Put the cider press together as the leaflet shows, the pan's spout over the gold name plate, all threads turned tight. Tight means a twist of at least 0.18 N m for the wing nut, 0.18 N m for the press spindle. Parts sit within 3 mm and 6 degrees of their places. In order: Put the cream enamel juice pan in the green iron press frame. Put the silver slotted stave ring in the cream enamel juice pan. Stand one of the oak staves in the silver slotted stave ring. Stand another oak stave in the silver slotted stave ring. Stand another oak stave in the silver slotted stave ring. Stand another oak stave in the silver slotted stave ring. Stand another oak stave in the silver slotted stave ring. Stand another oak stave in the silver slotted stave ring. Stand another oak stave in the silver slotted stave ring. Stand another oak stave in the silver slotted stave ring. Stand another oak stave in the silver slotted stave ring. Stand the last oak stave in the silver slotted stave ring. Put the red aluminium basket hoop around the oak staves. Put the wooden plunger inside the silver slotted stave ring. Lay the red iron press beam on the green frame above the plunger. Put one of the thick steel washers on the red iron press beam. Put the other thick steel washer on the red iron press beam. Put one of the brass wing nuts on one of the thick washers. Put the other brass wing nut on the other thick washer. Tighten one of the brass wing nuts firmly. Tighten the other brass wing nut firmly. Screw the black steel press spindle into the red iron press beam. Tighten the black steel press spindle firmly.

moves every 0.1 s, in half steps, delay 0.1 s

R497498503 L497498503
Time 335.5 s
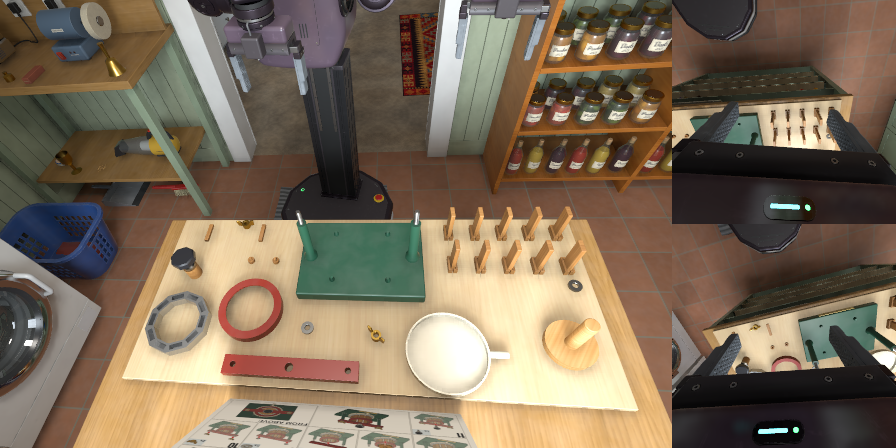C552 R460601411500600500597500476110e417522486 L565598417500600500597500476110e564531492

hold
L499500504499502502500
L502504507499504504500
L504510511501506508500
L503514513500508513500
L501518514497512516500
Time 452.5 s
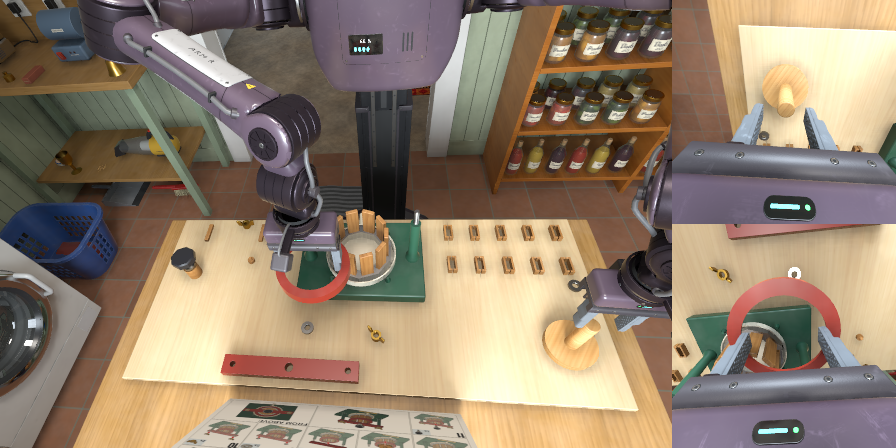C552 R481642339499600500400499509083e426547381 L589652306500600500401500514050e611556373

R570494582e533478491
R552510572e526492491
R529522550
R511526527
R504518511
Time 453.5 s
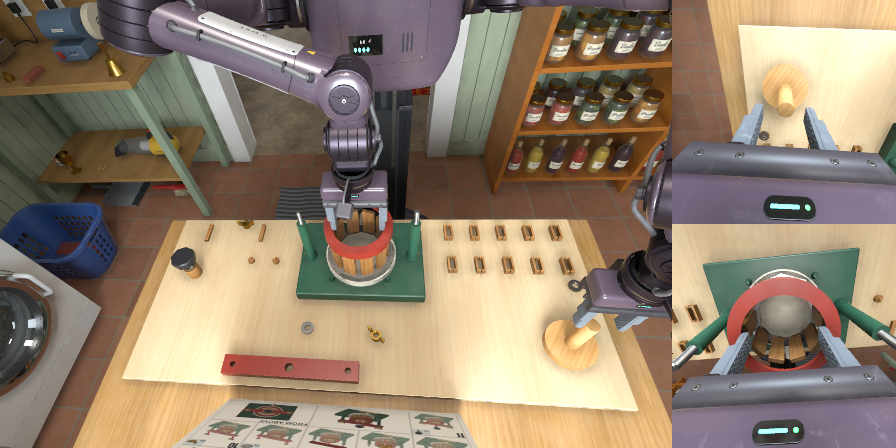C552 R496645357500600500400500509083e432546378 L589652306500600500401500514050e611556373

R496496502
hold
hold
hold
R497504503 L496518505
R497512503 L495536506
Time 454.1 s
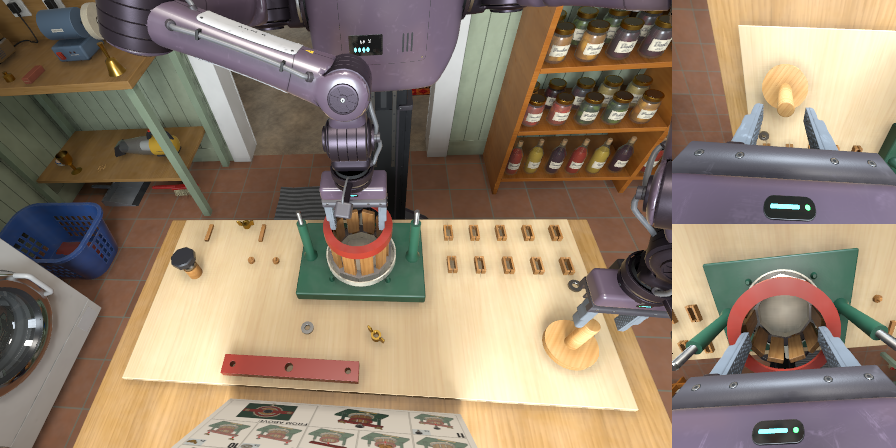C552 R496645357500600500400500509083e431547378 L589652306500600500401500514050e611557373

R499520502 L496536505
R499522502 L497526503
R497518503 L499514504
R499512504 L499504504500500500460
L499498504500500500460
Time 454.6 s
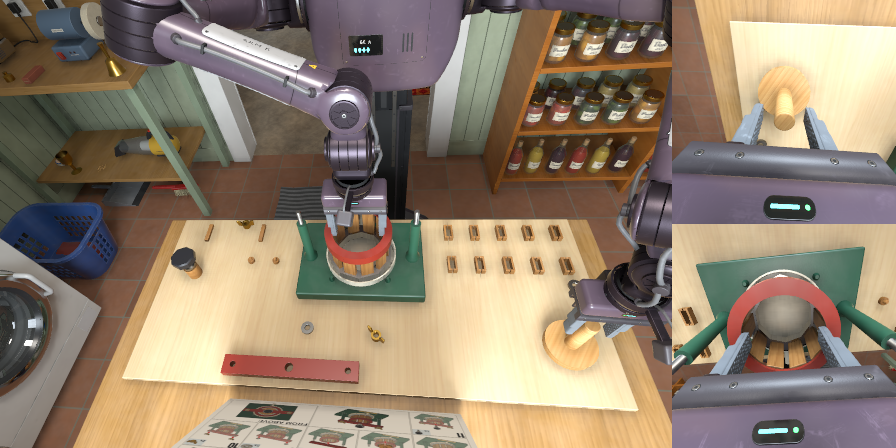C552 R496651357500600501400500509083e432550377 L589661306500600500401500514050e611560372

R497500503 L497496503498500499460
L499496502498500499460
L499498502500500500469
hold
hold
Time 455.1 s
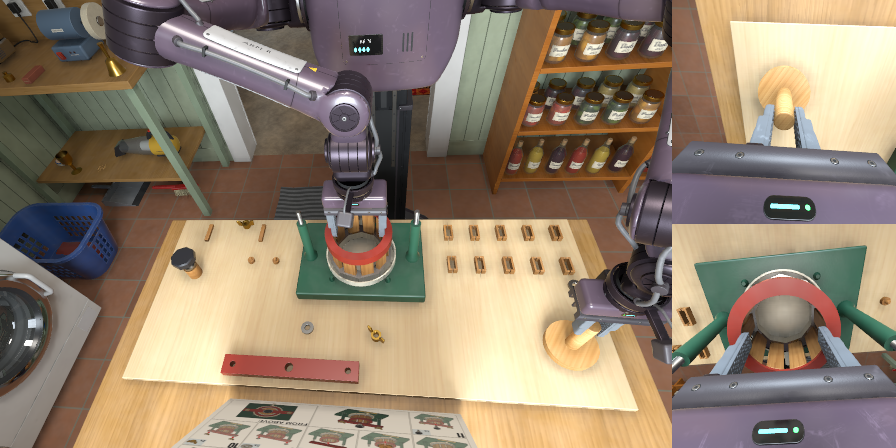C552 R496651357500600501400500509083e432550377 L589660306500600500401500514023e611560372

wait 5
R499502502 L497498503
hold
hold
R497502503498500499490
R497502503498500499490
R499502502500500500490
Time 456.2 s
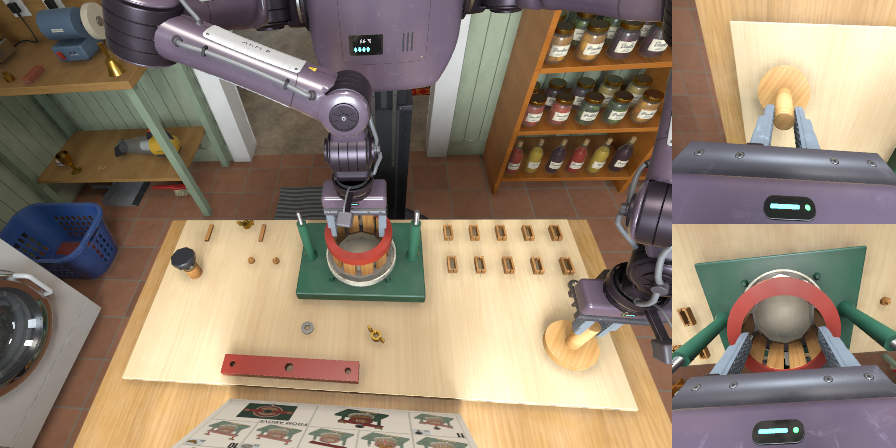C552 R496651357500600500400500509083e432550377 L589660306500600500401500514023e611560372

hold
R497500503500500500497
hold
R499490502 L496488505
R499474502 L495470503
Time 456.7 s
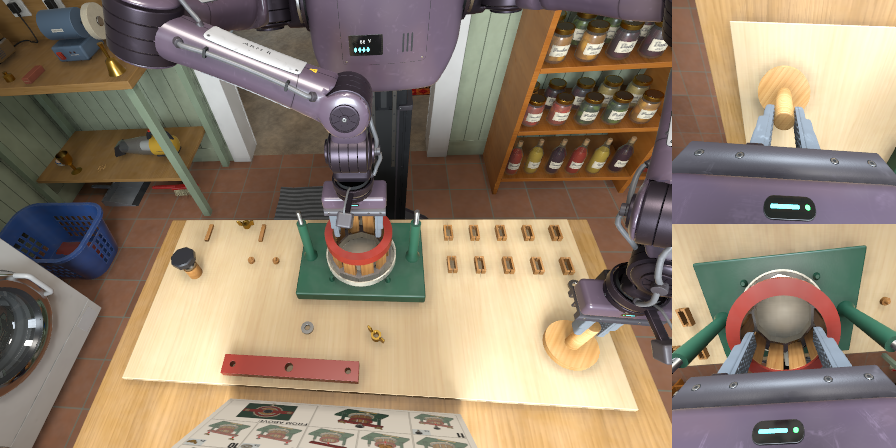C552 R496651357499600500400499509070e432550377 L589660306500600500401500515023e611560372

R494464495498508499500 L476450504
R484466482498518499500 L440434510500498500500
R466482456500536500486 L409430515
R448504428500558500500e489510501 L388436519
R437524411500572500500 L380444525500498500500
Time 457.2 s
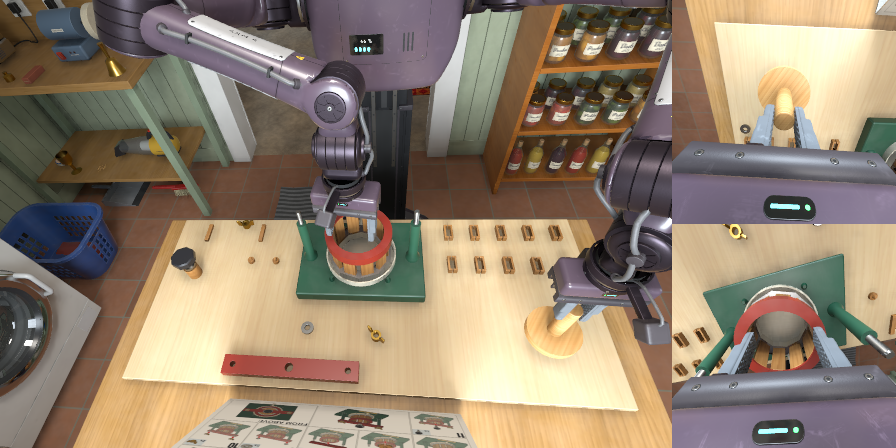C552 R489645347500600500407500536070e428548379 L571644309500600500401500514023e606553371

R435534404500578500500 L378452534e446468484
R436542405500578500500 L380456541500498500500e438456487
R438546406497576500500 L382458550e435458490
R438550409497576500500 L384460557e437462494
R439554410499574502500 L388464563502498501500e437468497
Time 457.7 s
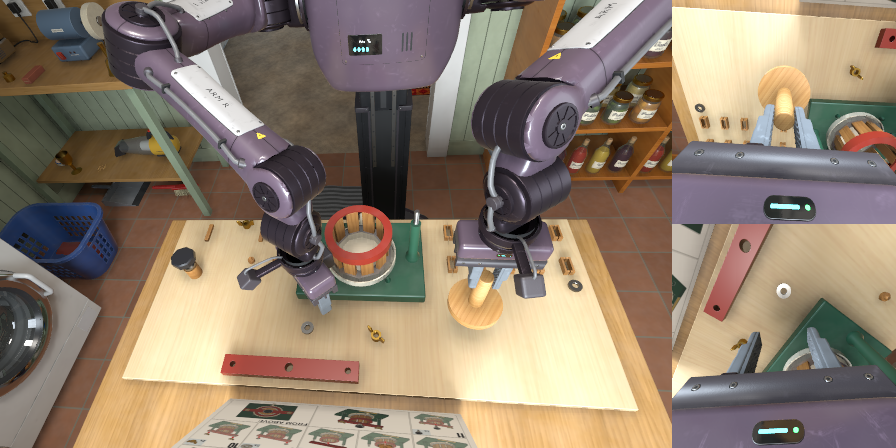C552 R471657320500600501457499590056e430560375 L537632320500600500401500512023e591542369

R444556414499570502500 L393468569e440474497
R450558422497564500500 L399472574500498500500e441470503
R462550440497550500500 L404476581e441474505
R477538465499530502500 L407480589500498500500e445488501
R493524484499514502500 L417484590e449496499
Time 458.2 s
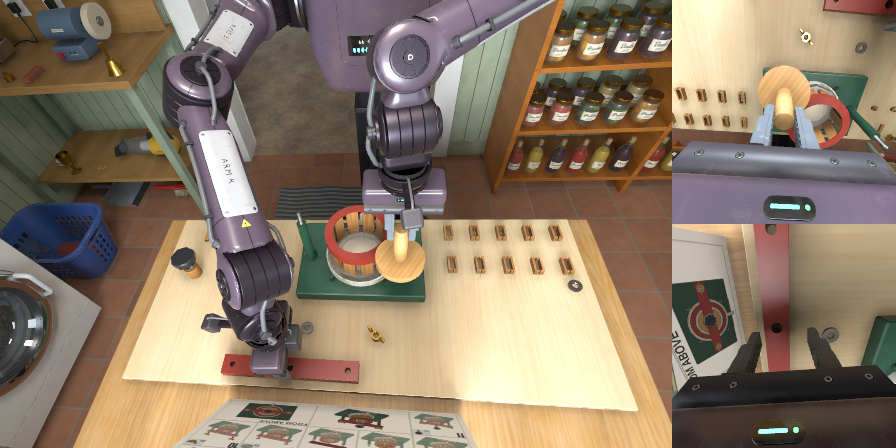C552 R458672301500600501508499600056e446575370 L509625341500600500400500510023e576534370

R501510496497504500500 L433490580502498501500e452492504
L448500566e458486509
L465510549e468494504
L481512529
L493506512
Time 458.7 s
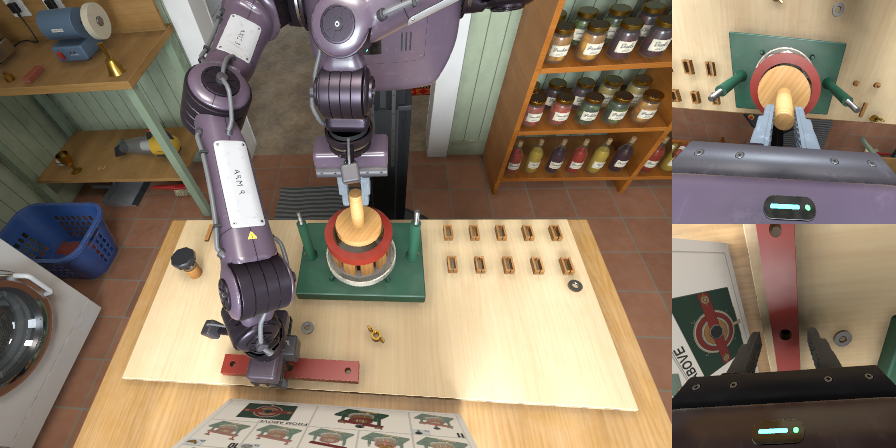C552 R458673300500600500509500600056e448577370 L496626357500600500400500509023e566532371

hold
L504498501
hold
hold
hold
R502496510 L504498501
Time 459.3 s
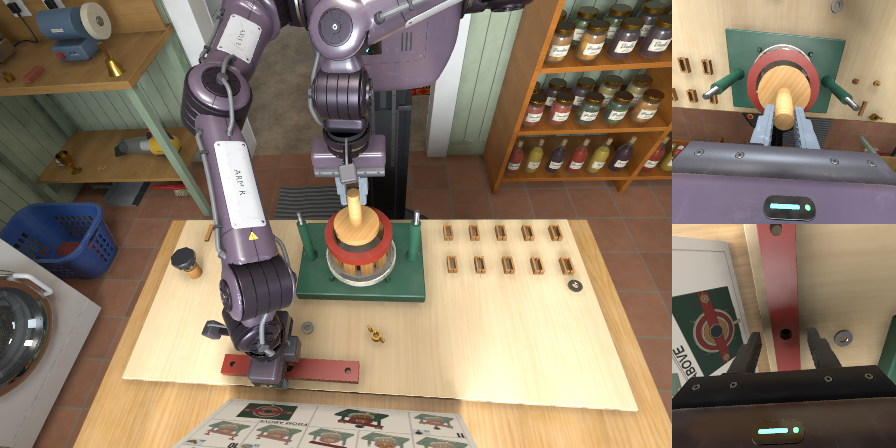C552 R459673300500600500509500600056e448577370 L496626357500600500400500509023e566532371

R502494510
hold
hold
R503500505 L503500503
R505514507 L502514504
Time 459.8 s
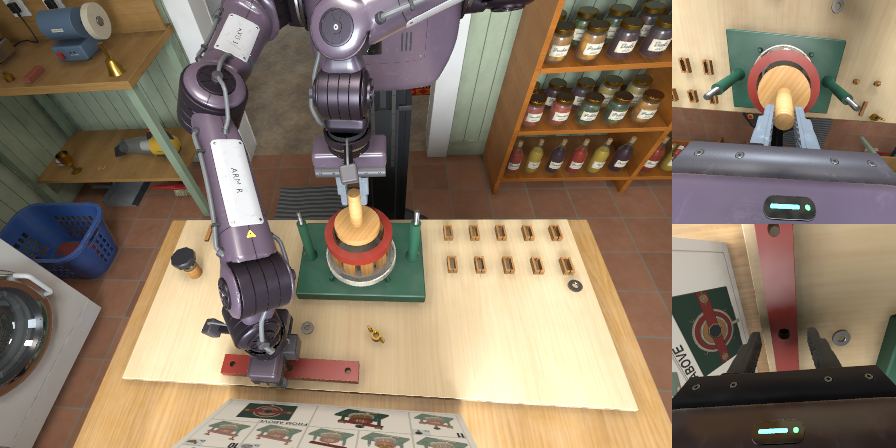C552 R459673300500600500509500600056e447577370 L496626357500600500400500509023e566532371

R505528507 L503530505
R503528505 L502544504
R502520504 L502554501
R501510506 L503560503
L502560504
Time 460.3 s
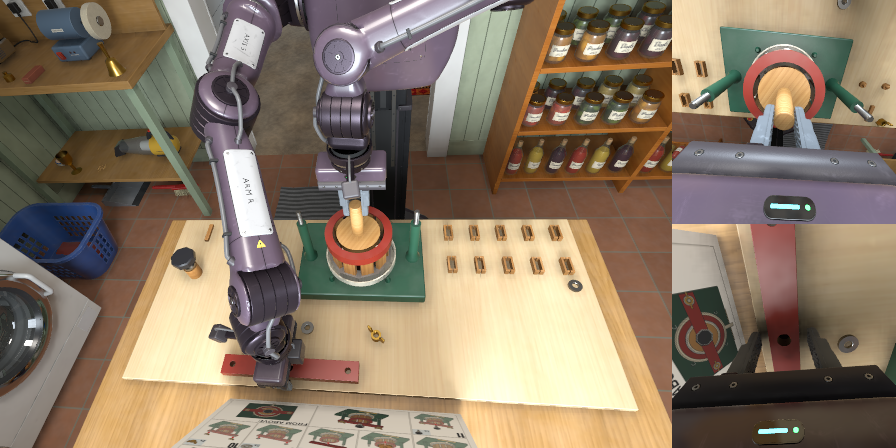C552 R459680300500600500509500600056e450581370 L496638357500600501400500509023e564540367

L500560503
L503556503
L503538503
R502498507500498500460 L502520501
R502498507500498500460 L500506503
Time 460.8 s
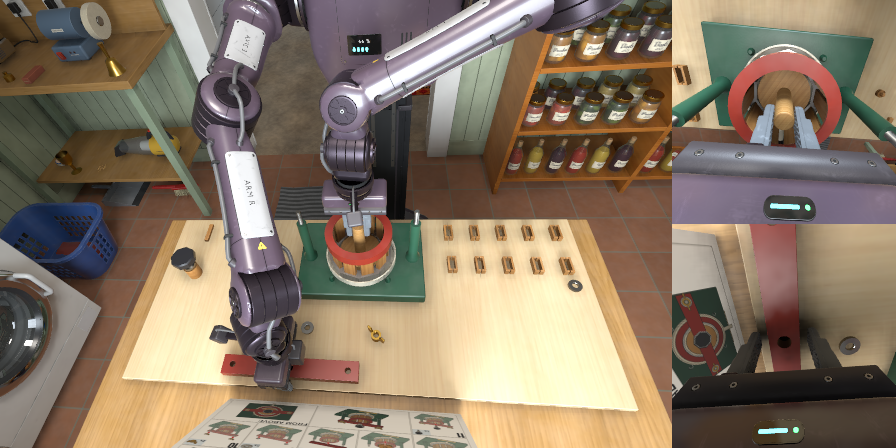C552 R459680300500600500509500600056e450581370 L496652357500600500400500509023e562547364

R501498508500500500460
hold
R501496506500500500460
R501496506499500502463
hold
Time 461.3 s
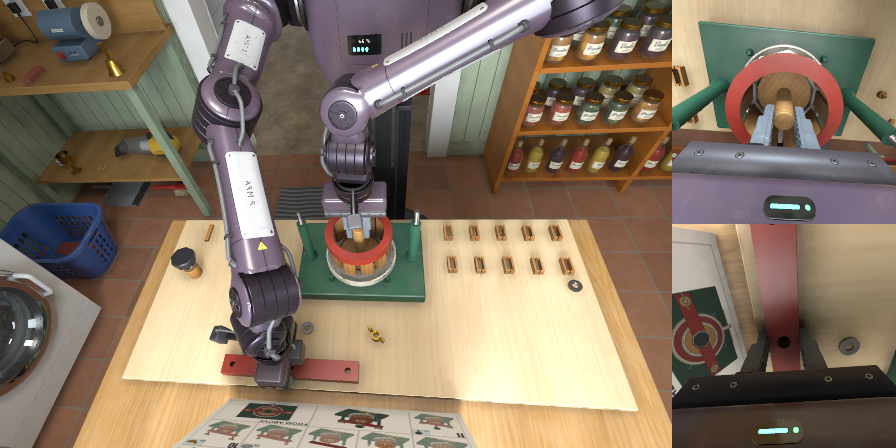C552 R459680300500600500509500600036e450581370 L496652358500600500400500509023e562547364

R501496506500500500500
hold
hold
hold
hold
L502500501498500499522
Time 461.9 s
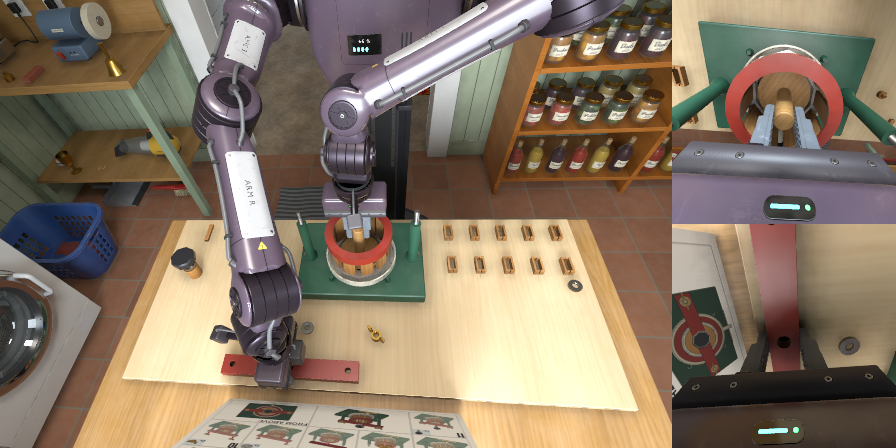C552 R459680300500600500509500600036e450581370 L496652358500600500400500509023e562547364

hold
hold
hold
hold
hold
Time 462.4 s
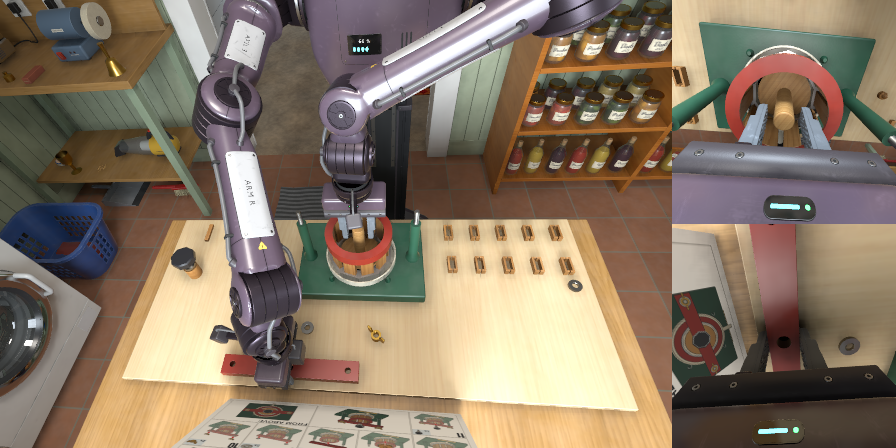C552 R459680300500600500509500600036e450581370 L496652357501600500400501509045e561547365

hold
hold
L503488503e500492503
L503470503e508480506
L504456501e512474507
L508448496
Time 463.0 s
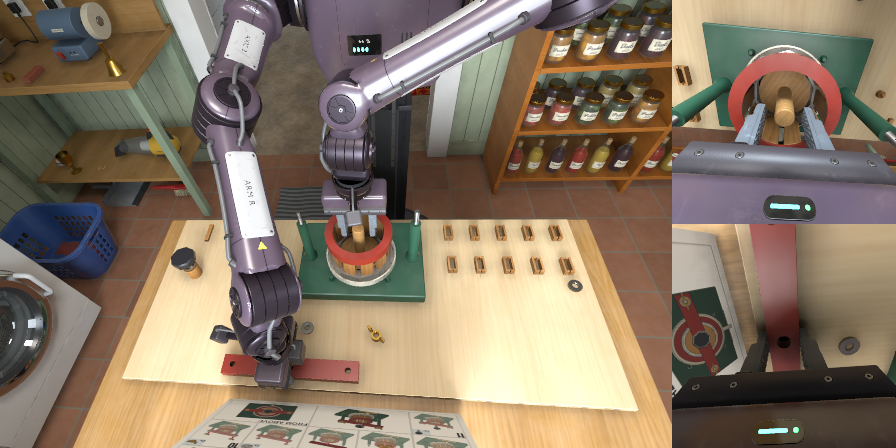C552 R459680300500600500509500600036e450582370 L496648357500600500400500509045e562543366

R501486506 L533460483500498500500
R501468506 L563484462502494501500
R509438518 L590504448502492501500
R524406540 L610518446500492500500
R540386562 L616528451498492499500e574510505
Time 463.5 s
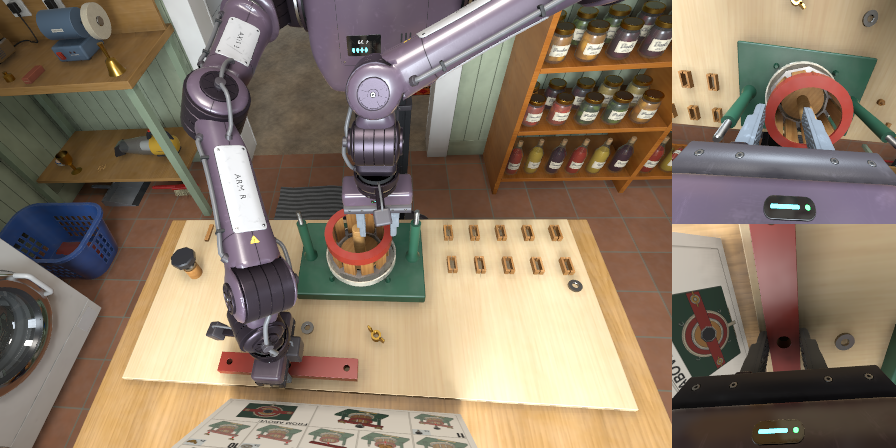C552 R460672302499600500509500600036e440572371 L512643347500600501400500505045e580541366

R550386581e446426520 L617534457497492500500e572514508
R558400590e464420522 L616536461499492502500e576524509
R560412594e479420522 L619540467500492500500e580542510
R563420597e489428522 L622542472500490500500e587558515
R564426601e498434522 L623544478500490500500e580552523
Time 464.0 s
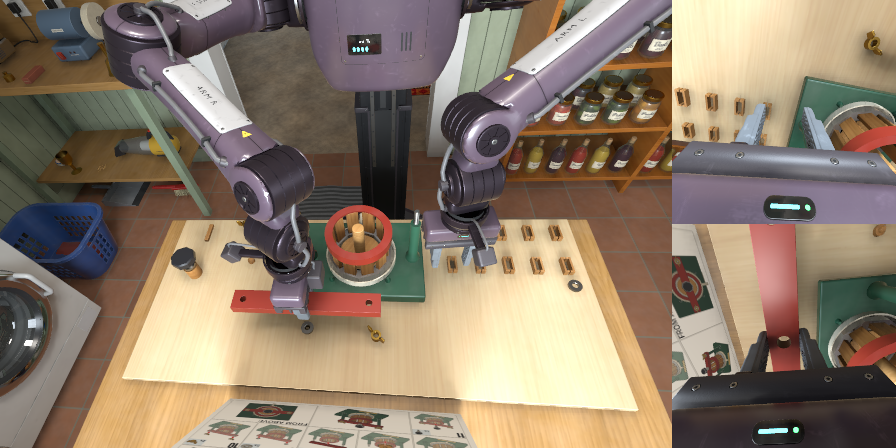C552 R476643327500600499509501600036e427551379 L548655335499600500400499495045e604550370

R565432604e506434521 L621544486498492499500e574548530
R565436604e513444519 L619542495498492499500e573552535
R561448598e520450514 L621542502500492500500e566550542
R553464586e524458512 L620544506500492500500e562548547
R538482563e520478504 L618546512498492499500e554540548
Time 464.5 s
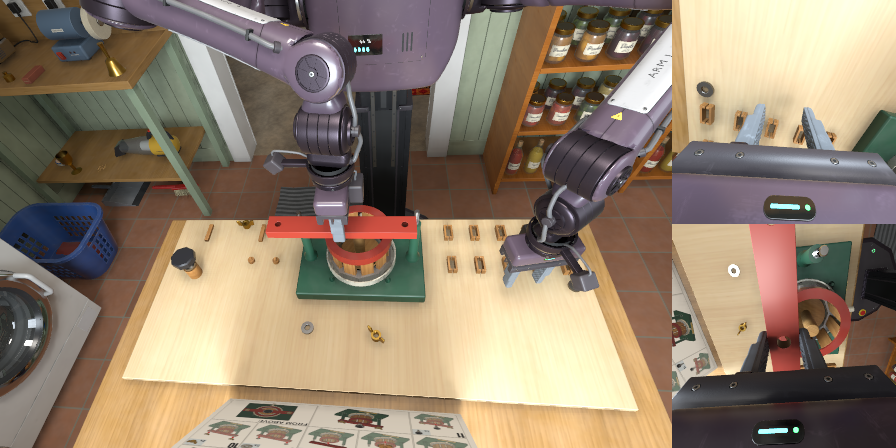C552 R492630351500600499509501600036e430536384 L578666332499600500401499488045e625563383

R523502538e515498494 L612544515498492499500e546536548
R510508519e511506491 L591534516498494499500e535530539
R501504508e504504495 L561522514498496499500e521518525
Re504500498 L534510510e507508511
L512502505500498500500e500504500
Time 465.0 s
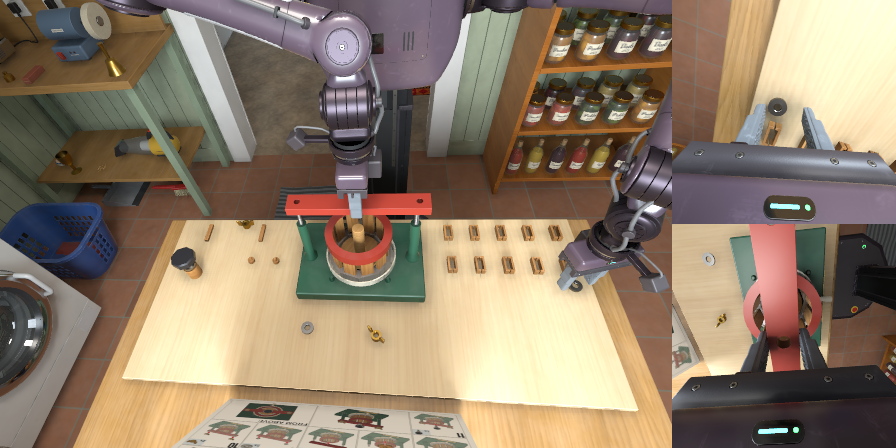C552 R497631358500600500509500600036e431536383 L603676336500600500401500483045e634569393

hold
hold
hold
hold
L497496503
R497494500 L495496503
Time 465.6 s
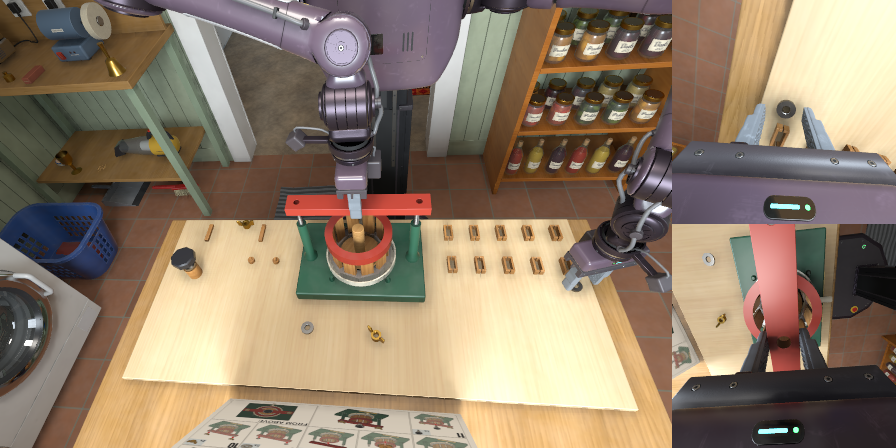C552 R497631358500600500509500600036e431536383 L604677336499600500402499482045e634569393

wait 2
R497494503
hold
L497498503
R497498503 L497506503
R496504502 L496514505
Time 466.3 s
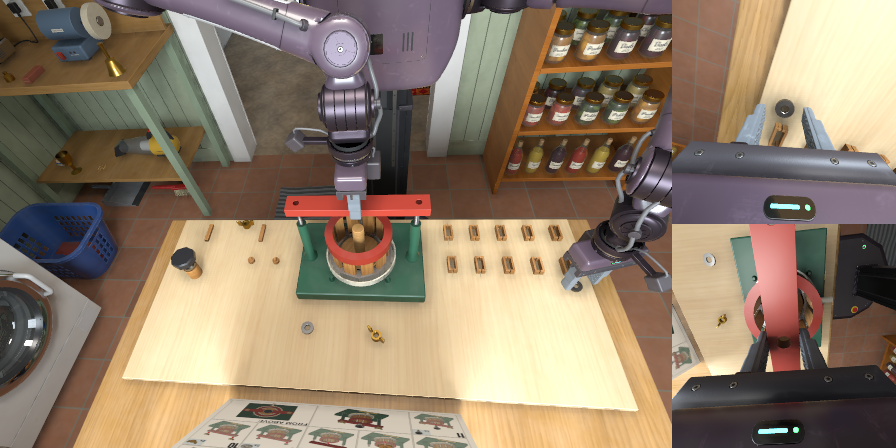C552 R496631358500600500509500600036e431536383 L604677336499600500402499482045e634569393

R496510502 L497516503
R499512502 L497512503
R497516503
R497520503
R497522503
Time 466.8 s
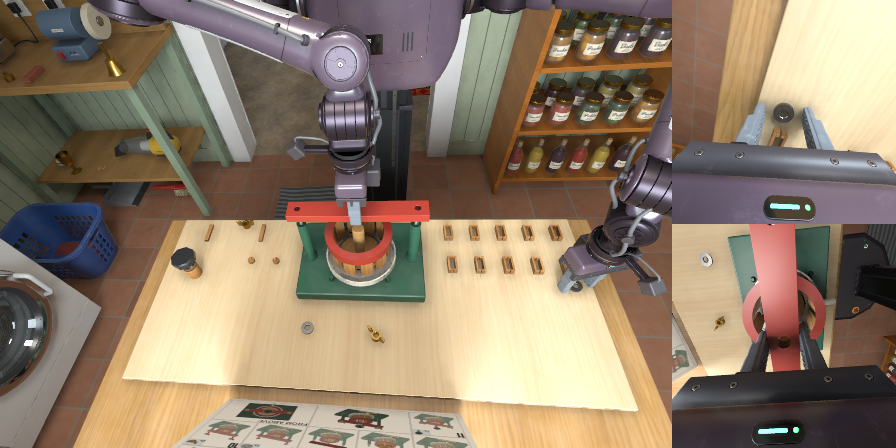C552 R496637357500600500509500600036e431539381 L603680336499600500402499482045e633570392

R499522504e508512491
R499514504e508508494 L499498502
R497506503e505504497 L499498502500500500460
Re504502498 L499498504501500498460
R497496503 L499498504498500499460
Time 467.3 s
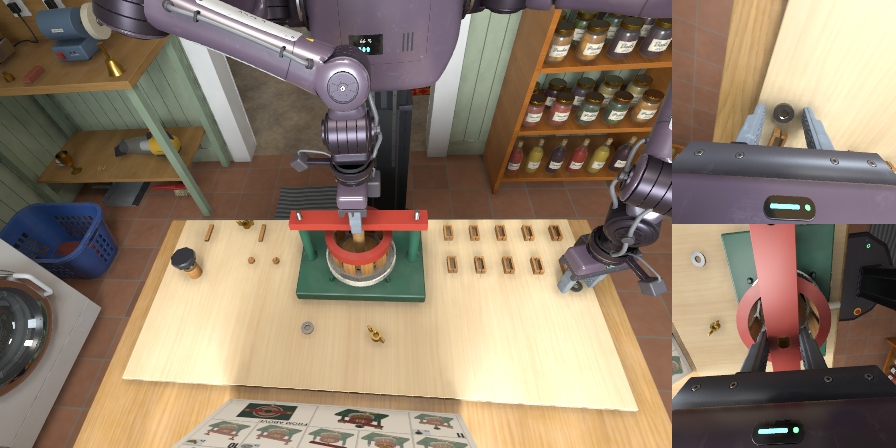C552 R496642357500600500509500600036e432541380 L603680336500600500402500482045e633570392

hold
L499498502500500500464
hold
hold
hold
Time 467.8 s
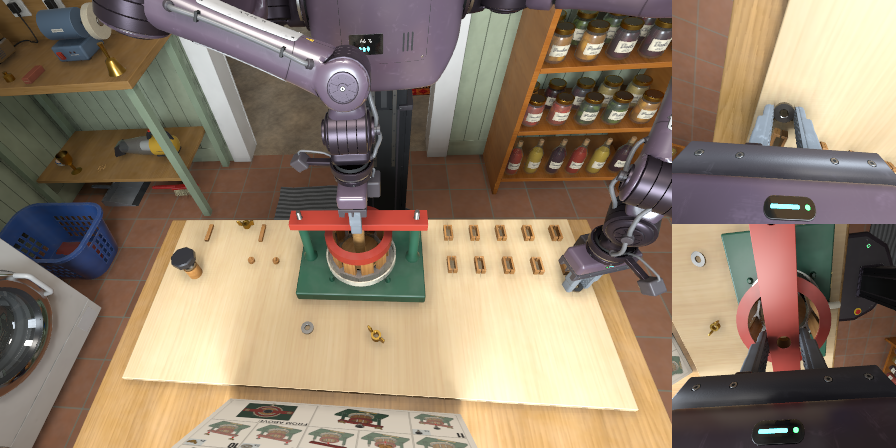C552 R496642357500600500509500600036e432542380 L603680336500600500402500482025e633570392

hold
hold
hold
R497502503500502500516
hold
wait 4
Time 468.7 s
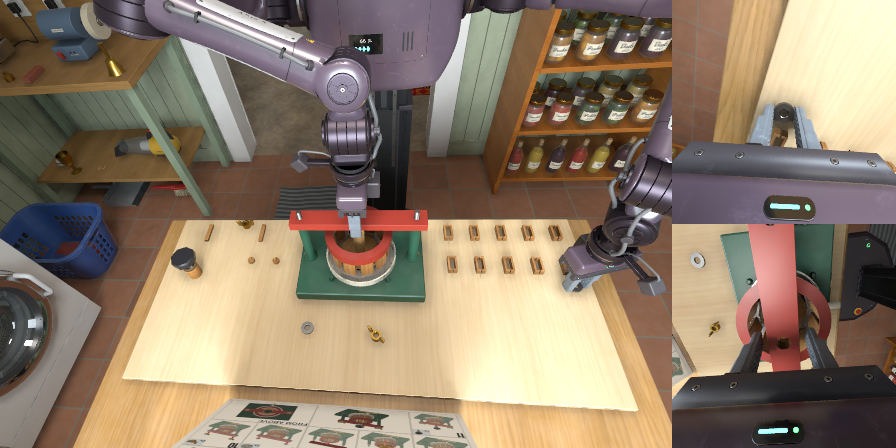C552 R496643357500600500510500600052e432542380 L603680336500600500402500482025e633570392

R499488502 L497488503
R499472502 L496472502
R494462501500496500500 L479450500
R491460495500492500500 L448426500
R476470475500480500492e494480513 L421416501
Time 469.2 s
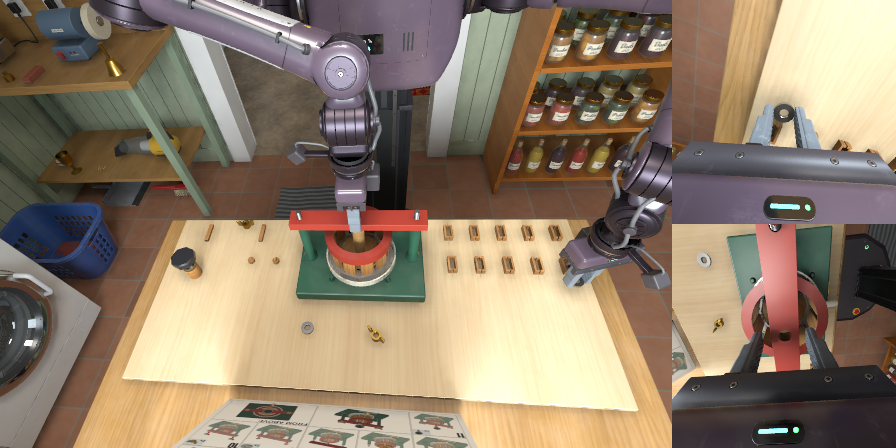C552 R495636357500600500506500600052e431538382 L598670336500600499402500482025e633567393

R454488446500462500500e490484512 L401418503
R436510423500448500500e491496505 L393424507
R428530414500440500500e498508496 L389428511e453460453
R430548415500438500500e503524487 L387432517e443444453
R435562422498440499500e502548476 L389432524e437438457
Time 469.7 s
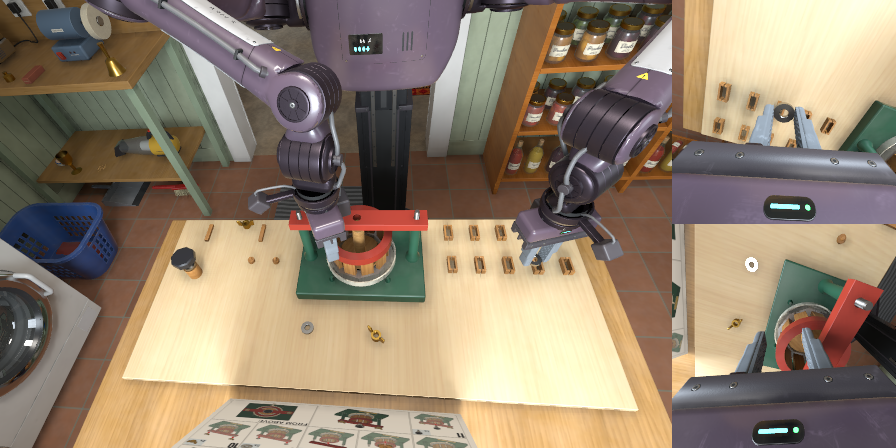C552 R479640336500600501459499591044e429539383 L569649338500600500402500482025e623556382

R443580431497448500500e499570470 L389434530e430434462
R451596443497458500500e501586467 L387438536e423442464
R464606459498466499500e506594471 L387444541e422444472
R476608475497478500500e513588475 L393450544e423450477
R487594487499488502500 L405460546e429466479
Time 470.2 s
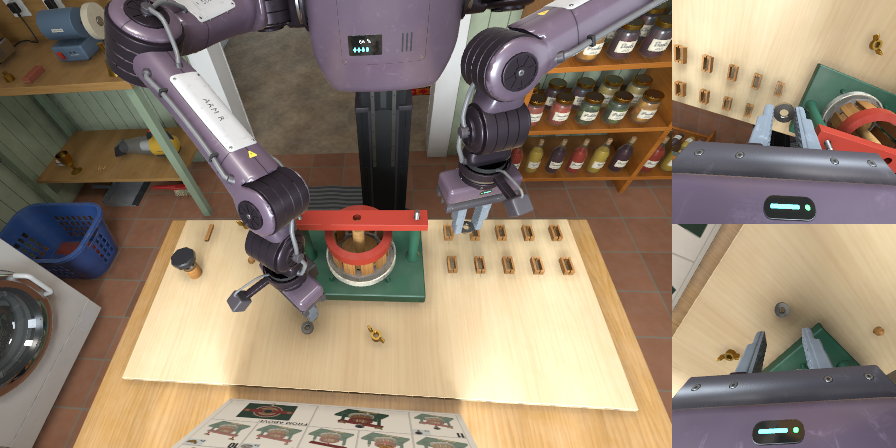C552 R467667321500600501428500570044e430560375 L538633348501600500402501482025e603540374

R495566496 L418472546e437482482
R502536501497498500500e507536495 L439490535
R503512503 L468508520
L487514510
hold
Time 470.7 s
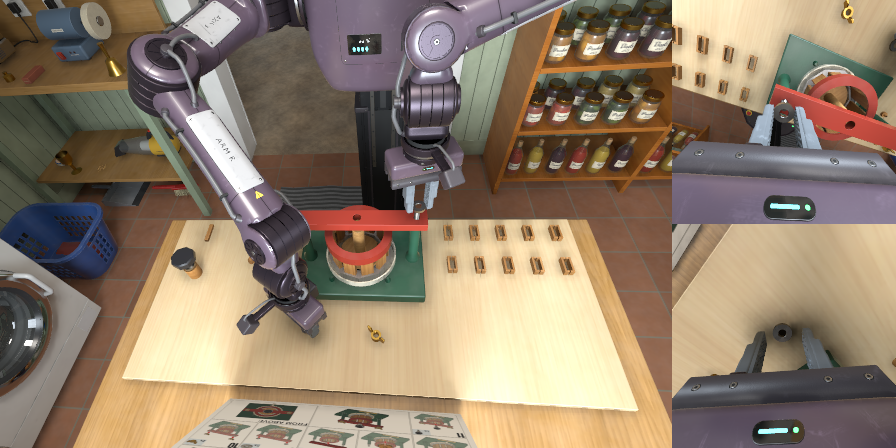C552 R466677320500600500427500568044e431567374 L524632355500600500402500482025e592538371

hold
hold
L500498503
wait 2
L502500501
hold
